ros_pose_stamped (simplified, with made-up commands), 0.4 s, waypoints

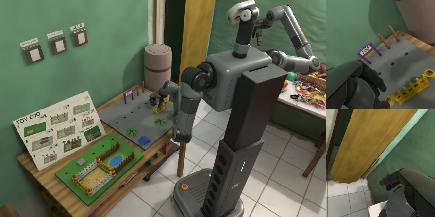R 359 -451 485, 0 -1 -100, 92 -39 0, 96, tips 17 -13 122, 29 106 123, 6 107 125, -18 107 121. L 452 211 107, 0 1 -100, -90 -43 -1, 19, tips 17 -29 124, 25 -64 125, 6 -64 124, -13 -40 66. Base. Camera -659 782 1107, 67 -38 -64, -47 -88 3
right_pose: {position: {x: 0.3594, y: -0.4512, z: 0.4852}, orientation: {x: 0.833, y: 0.553, z: -0.002, w: 0.003}}
right_gripper: {position: 0.0960}
right_thumb: {thumb_x: 0.0169, thumb_y: -0.0127, thumb_z: 0.1219}
right_index: {index_x: 0.0291, index_y: 0.1060, index_z: 0.1235}
right_middle: {middle_x: 0.0056, middle_y: 0.1070, middle_z: 0.1246}
right_ring: {ring_x: -0.0180, ring_y: 0.1068, ring_z: 0.1211}
left_pose: {position: {x: 0.4524, y: 0.2105, z: 0.1074}, orientation: {x: -0.847, y: 0.532, z: 0.003, w: 0.005}}
left_gripper: {position: 0.0188}
left_thumb: {thumb_x: 0.0167, thumb_y: -0.0291, thumb_z: 0.1239}
left_index: {index_x: 0.0251, index_y: -0.0644, index_z: 0.1250}
left_middle: {middle_x: 0.0056, middle_y: -0.0644, middle_z: 0.1245}
left_ring: {ring_x: -0.0131, ring_y: -0.0402, ring_z: 0.0665}
base: {forward: 0.0000, left: 0.0000, turn_left: 0.000}

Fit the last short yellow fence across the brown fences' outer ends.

right_pose: {position: {x: 0.3599, y: -0.4513, z: 0.4857}, orientation: {x: 0.833, y: 0.553, z: -0.002, w: 0.003}}
right_thumb: {thumb_x: 0.0168, thumb_y: -0.0127, thumb_z: 0.1219}
left_pose: {position: {x: 0.4819, y: 0.1678, z: 0.0934}, orientation: {x: -0.806, y: 0.592, z: 0.000, w: 0.003}}
left_thumb: {thumb_x: 0.0166, thumb_y: -0.0292, thumb_z: 0.1239}
left_index: {index_x: 0.0250, index_y: -0.0643, index_z: 0.1251}
left_ring: {ring_x: -0.0133, ring_y: -0.0402, ring_z: 0.0658}
base: {forward: 0.0000, left: 0.0001, turn_left: 0.000}
